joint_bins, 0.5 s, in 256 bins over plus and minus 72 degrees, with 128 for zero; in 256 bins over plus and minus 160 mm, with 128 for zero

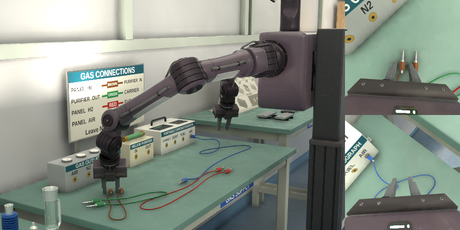R joints 90 58 -109 112 -77 -32 12, 467 -319 838, 29 -31 -91, -72 -69 0, 31. L joints 78 70 -112 68 -40 27 -136, 507 480 756, 26 -33 -91, -78 -62 0, 31. Torso joints 700. Base. Camera -529 1766 1307, 51 -84 -17, -85 -52 0

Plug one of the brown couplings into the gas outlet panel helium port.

128 128 128 128 128 128 128 73 128 128 128 128 128 128 128 0 128 128 128 128
